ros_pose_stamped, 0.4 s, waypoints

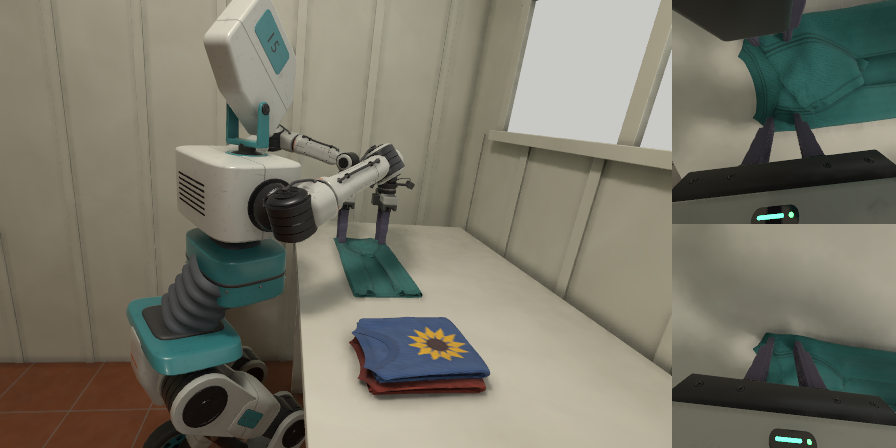R 579 -9 21, 1 0 -100, -53 -85 -1, 36. L 460 64 21, 0 0 -100, -53 -85 0, 36. Base. Camera -344 -832 434, 63 72 -29, 77 -63 9
right_pose: {position: {x: 0.5786, y: -0.0094, z: 0.0212}, orientation: {x: -0.961, y: 0.276, z: -0.002, w: 0.002}}
right_gripper: {position: 0.0362}
left_pose: {position: {x: 0.4604, y: 0.0644, z: 0.0208}, orientation: {x: 0.962, y: -0.274, z: 0.003, w: 0.002}}
left_gripper: {position: 0.0365}
base: {forward: 0.0000, left: 0.0000, turn_left: 0.000}

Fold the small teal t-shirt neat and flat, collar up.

right_pose: {position: {x: 0.5786, y: -0.0094, z: 0.0172}, orientation: {x: -0.961, y: 0.276, z: 0.000, w: -0.002}}
left_pose: {position: {x: 0.4604, y: 0.0644, z: 0.0148}, orientation: {x: 0.960, y: -0.278, z: -0.001, w: 0.000}}
